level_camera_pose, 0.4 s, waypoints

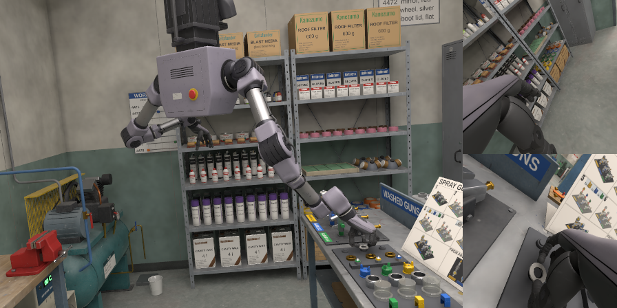R 452 565 1340, -3 100 0, 99 3 -16, 16, tips 15 24 109, 23 66 110, 5 44 70, -11 40 62, -27 37 56. L -170 220 2093, 0 100 0, -61 0 -79, 96, tips 15 12 123, 26 -105 124, 5 -106 125, -16 -106 122, -40 -102 103. Base. Camera 583, -1 13 99, 100 8 0
R613641585497600500599503484016t500500500i500500500m500500500r500500500l500500500 L458555773500600500439500421096t500500500i500500500m500500500r500500500l500500500 B500500500

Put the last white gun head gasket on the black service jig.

R612632589497600501599503484001t501508497i499492497m500500495r500501495l500501497
